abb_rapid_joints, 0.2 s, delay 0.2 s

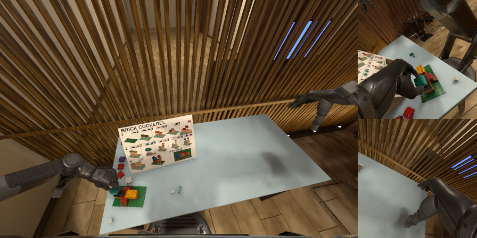R joints 32 102 -22 110 -88 60 -162, 394 -469 445, 0 0 -100, 100 0 0, 96, tips 15 -12 123, 21 106 124, 4 106 125, -13 107 122, -28 104 102. L joints 31 76 -74 97 129 -56 -101, 229 318 104, -18 -16 -97, 2 99 -17, 15, tips 16 -27 124, 15 -68 125, 7 -45 63, -10 -43 56, -22 -42 51. Torso joints 386. Base. Head 0 46. Camera 70 0 760, 70 0 -72, 0 -100 0
T_ROB_R: MoveAbsJ [31.5,101.5,-22.4,110.3,-88.2,60.1,-162.1], vmax, fine, tool0;
T_ROB_R: g_MoveTo 96.0;
T_ROB_R: Set_thumb [15.0,-12.0,123.1];
T_ROB_R: Set_index [21.1,105.6,124.2];
T_ROB_R: Set_middle [4.0,106.3,125.3];
T_ROB_R: Set_ring [-12.5,106.7,121.6];
T_ROB_R: Set_little [-28.1,104.4,102.2];
T_ROB_L: MoveAbsJ [31.0,76.2,-73.7,96.8,129.1,-55.9,-100.6], vmax, fine, tool0;
T_ROB_L: g_MoveTo 14.6;
T_ROB_L: Set_thumb [15.5,-26.7,124.4];
T_ROB_L: Set_index [15.3,-67.8,125.2];
T_ROB_L: Set_middle [6.7,-44.8,62.7];
T_ROB_L: Set_ring [-10.1,-43.2,55.9];
T_ROB_L: Set_little [-21.9,-41.7,51.1];
Set_torso [386.4];
Set_base [0.0,0.0,0.0];
Set_head [0.0,45.9];

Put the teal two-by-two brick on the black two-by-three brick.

T_ROB_L: MoveAbsJ [30.2,74.3,-73.8,94.1,129.4,-56.6,-102.2], vmax, fine, tool0;
T_ROB_L: g_MoveTo 0.2;
T_ROB_L: Set_thumb [17.2,-43.2,120.1];
T_ROB_L: Set_index [17.7,-52.8,121.0];
T_ROB_L: Set_middle [6.7,-44.5,62.8];
T_ROB_L: Set_ring [-10.3,-43.5,55.6];
T_ROB_L: Set_little [-21.3,-41.0,51.4];
Set_head [-0.1,45.9];
